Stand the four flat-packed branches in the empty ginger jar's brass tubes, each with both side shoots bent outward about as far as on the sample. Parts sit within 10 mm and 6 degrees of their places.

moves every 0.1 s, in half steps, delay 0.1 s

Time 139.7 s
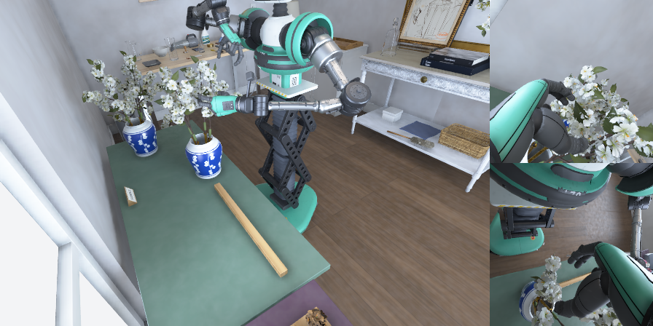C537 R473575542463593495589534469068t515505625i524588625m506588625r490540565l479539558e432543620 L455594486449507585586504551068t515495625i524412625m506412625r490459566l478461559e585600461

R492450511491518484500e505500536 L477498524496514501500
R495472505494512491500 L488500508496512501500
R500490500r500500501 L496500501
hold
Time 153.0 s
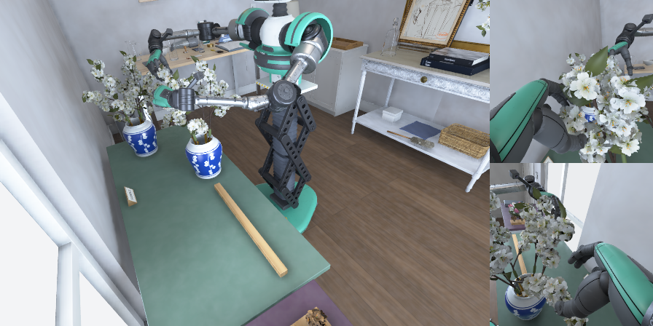C537 R398592549540586470472481406068t515505624i523588626m506588626r490540566l479539559e439563649 L416596480480569569581551472053t515488625i524421625m506420625r490460566l479461559e521593465

Li500505500m500499500
Li500505500
Li500502500
Lt500495500m500503500r500500499
Lt500493499i500502499r500500497l500499498
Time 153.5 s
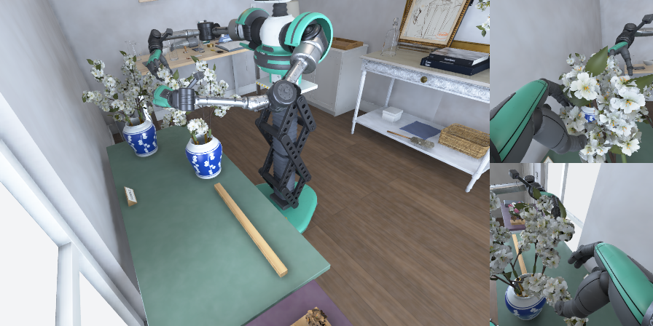C537 R398592549540586470472481406068t515505624i523588626m506588626r490540566l479539559e439563649 L416596480480569569581551472052t515490625i524426626m506420625r490460566l479461559e521593465

Lm500504499l501500497
L500500498t500494499i500504499m500504499r500500497
L494508489498496498500r500500497l501499498
L486516479497490495500r500500497l500499498
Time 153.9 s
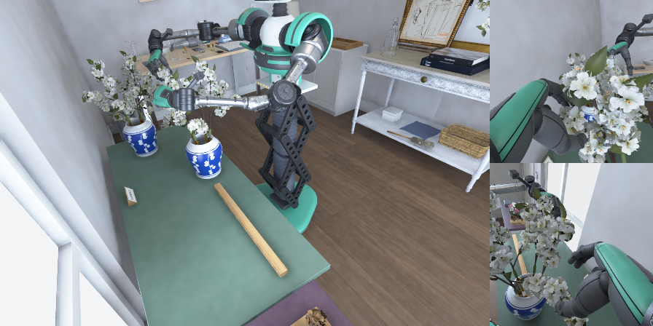C537 R398592549540586470472481406068t515505624i523588626m506588626r490540566l479539559e439563649 L416596480480569569581551472049t516488624i524426625m506422625r490460563l479461557e521593465

L482522470495486493500t499494500i499504500
L478528467493486493500
L477534465494484491500r500499498l500499499
L476538467492484490500
